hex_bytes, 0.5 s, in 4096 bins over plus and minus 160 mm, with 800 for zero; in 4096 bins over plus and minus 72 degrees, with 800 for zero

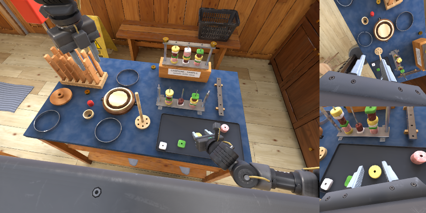R 198 694 278, -14 71 69, 98 0 19, 53. L -227 335 378, 0 100 0, 71 0 70, 44. Base. Head 7 58. Camera 756, 0 85 53, 100 0 0

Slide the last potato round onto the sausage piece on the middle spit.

6AF80295180080080084A80080080080080080098D800800800800800
